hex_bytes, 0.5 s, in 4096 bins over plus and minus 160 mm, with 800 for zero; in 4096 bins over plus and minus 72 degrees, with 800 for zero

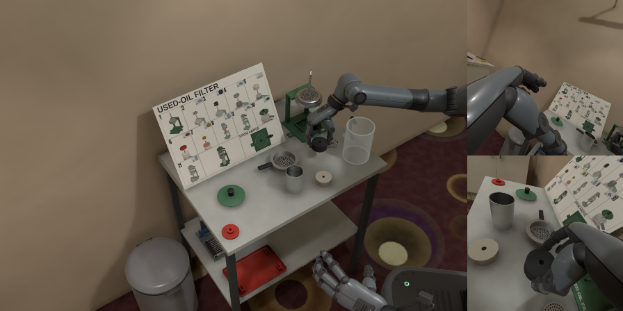R 227 1182 1211, 2 95 -30, -100 1 -1, 28, tips 16 14 123, 26 73 125, 6 45 64, -14 43 57. L 202 987 604, -8 31 95, 93 38 -4, 96, tips 17 13 122, 29 -106 123, 6 -107 125, -18 -107 121. Base. Camera 1978, -4 71 70, 100 6 0

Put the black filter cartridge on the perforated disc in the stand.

8E68CD2C579380594CDB07F17D680E800826819800800800800800800800800800800800800000800800800800800800800800800800800800800800800
